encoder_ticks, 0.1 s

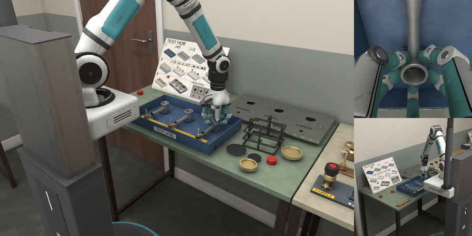R joints 27 34 114 0 32 -62, 487 -213 54, 0 0 -100, 82 57 0, 32, tips 0 -22 147, 23 -7 147, 15 20 146, -15 20 147, -21 -6 146. Torso joints 695. Base. Camera -418 -760 632, 68 57 -47, 63 -77 -3
2350,2440,3345,2049,2408,1348,32,0,-22,147,23,-7,147,15,20,146,-15,20,147,-21,-6,146,695,0,0,2048

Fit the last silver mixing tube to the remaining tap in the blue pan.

2349,2440,3346,2048,2407,1349,33,0,-23,147,24,-7,147,15,21,146,-16,20,147,-22,-7,146,695,0,0,2048
